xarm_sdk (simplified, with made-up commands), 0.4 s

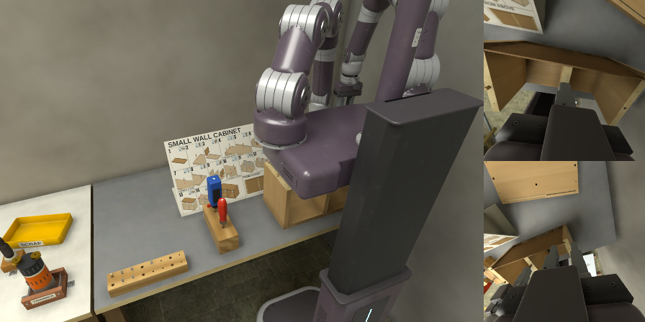R 381 -271 1122, -1 0 -100, -20 -98 0, 26. L 294 -87 1029, 0 0 -100, 1 -100 0, 0. Base. Camera -510 503 1659, 77 -29 -57, -36 -93 -2
right.set_servo_cartesian([380.8, -271.2, 1122.0, -179.9, 0.3, -11.5])
right.set_gripper_position(232)
left.set_servo_cartesian([293.6, -87.4, 1029.3, -179.7, -0.1, 0.5])
left.set_gripper_position(0)
base.move(0.0, 0.0, 0.0)

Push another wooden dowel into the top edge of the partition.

right.set_servo_cartesian([380.9, -271.5, 1121.9, -179.9, 0.3, -11.5])
left.set_servo_cartesian([293.6, -87.9, 1021.6, -179.7, -0.1, 0.5])
base.move(0.1, 0.0, 0.0)
